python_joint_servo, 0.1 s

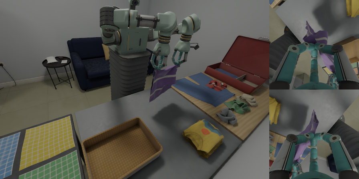R joints 119 22 -104 87 -98 108 28, 513 -90 1191, 0 0 -100, -100 2 0, 0, tips 0 -9 143, 5 5 142, -3 0 140. L joints 112 21 -93 86 -110 118 24, 516 84 1190, 0 0 -100, 100 -2 0, 0, tips 0 10 143, 5 -2 141, -7 -3 142. Torso joints 432. Base. Camera 949 -565 1492, -64 47 -61, 53 84 8
right.servo_j([2.074, 0.379, -1.812, 1.517, -1.713, 1.885, 0.495])
right.gripper.move(0.000)
right.move_thumb(0.000, -0.009, 0.143)
right.move_index(0.005, 0.005, 0.142)
right.move_middle(-0.003, 0.000, 0.140)
left.servo_j([1.960, 0.366, -1.630, 1.494, -1.923, 2.067, 0.419])
left.gripper.move(0.000)
left.move_thumb(0.000, 0.010, 0.143)
left.move_index(0.005, -0.002, 0.141)
left.move_middle(-0.007, -0.003, 0.142)
torso.move(0.432)
base.move(0.000, 0.000, 0.000)

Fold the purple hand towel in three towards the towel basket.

right.servo_j([2.074, 0.377, -1.811, 1.517, -1.712, 1.885, 0.497])
right.gripper.move(0.022)
right.move_thumb(0.000, 0.013, 0.128)
right.move_index(-0.019, -0.011, 0.119)
right.move_middle(0.020, -0.011, 0.121)
left.servo_j([1.960, 0.370, -1.631, 1.496, -1.923, 2.067, 0.419])
left.gripper.move(0.021)
left.move_thumb(0.000, -0.011, 0.129)
left.move_index(-0.019, 0.011, 0.121)
left.move_middle(0.019, 0.010, 0.120)
base.move(-0.001, -0.047, -0.002)
